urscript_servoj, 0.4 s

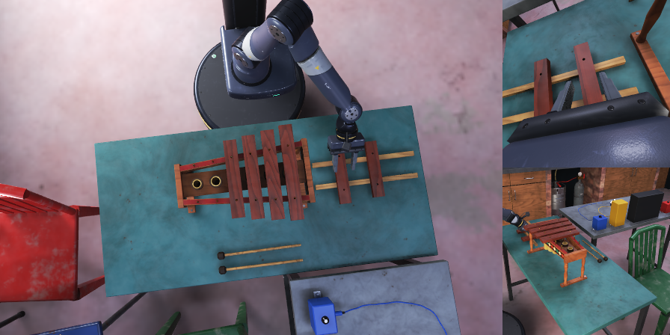R joints -42 25 98 -62 35 88, 518 264 67, 74 0 -67, 0 -100 0, 50. Torso joints 286. Base. Camera 614 -73 1306, -11 2 -99, 12 99 0
servoj([-0.7358, 0.4379, 1.7023, -1.0806, 0.6042, 1.5427])
rq_move(138)
set_torso([0.286])
set_base([0.000, 0.000, 0.0000])

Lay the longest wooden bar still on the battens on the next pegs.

servoj([-0.7090, 0.5193, 1.6954, -1.1849, 0.5527, 1.6482])
